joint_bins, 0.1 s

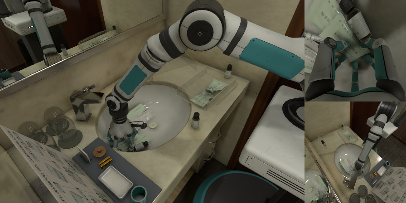R joints -24 63 80 11 37 -58, 603 277 685, -4 10 -99, 28 96 9, 55, tips 0 -36 146, 34 -11 147, 21 29 146, -21 29 146, -34 -11 146. Torso joints 643. Base. Camera 149 565 1416, 50 -54 -68, -76 -65 -4

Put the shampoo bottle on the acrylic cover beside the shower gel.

128 129 128 128 128 128 90 128 128 128 128 128 128 128 128 128 128 128 128 128 128 128 128 128 128 128
